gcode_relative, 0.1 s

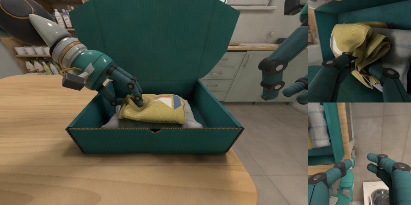R 345 -217 138, 1 -1 -100, -1 -100 1, 28, tips 0 -23 145, 12 22 147, -12 22 147. L 422 49 67, 0 -71 -70, 0 70 -71, 0, tips 0 7 146, 12 -6 148, -12 -6 148. Base. Head 0 34. Camera 196 0 218, 82 0 -57, 0 -100 0

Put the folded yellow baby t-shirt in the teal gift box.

T1 G91 G1 X0.0 Y0.0 Z0.0 A0.0 B0.0 C0.0 S27.8
T2 G91 G1 X0.0 Y0.0 Z0.0 A0.0 B0.0 C0.0 S0.7
T2 M100 (thumb) 0.0 8.8 2.7
T2 M100 (index) 0.0 -7.7 2.5
T2 M100 (middle) 0.0 -8.0 2.6
